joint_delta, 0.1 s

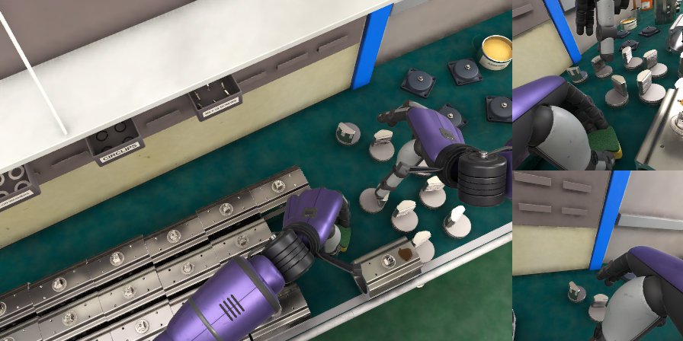R joints 101 56 -88 126 52 -89 116, 768 -331 189, 27 26 -93, 76 -64 4, 168, tips 26 -19 216, 41 183 218, 11 183 219, -17 70 115, -37 69 104. L joints 83 19 -84 100 63 -55 51, 692 -156 36, -17 -24 -96, -77 64 -3, 44, tips 26 -43 218, 42 -113 220, 11 -114 220, -17 -71 113, -37 -69 102. Torso joints 392. Camera 420 196 1322, 38 -18 -91, -50 -87 -3

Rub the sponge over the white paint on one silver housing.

R500500500500500500500485t500515501i500485501m500488500r500500500l500500500 L499501500502499500500506t500505500i500490500m500491500r500500500l500500501
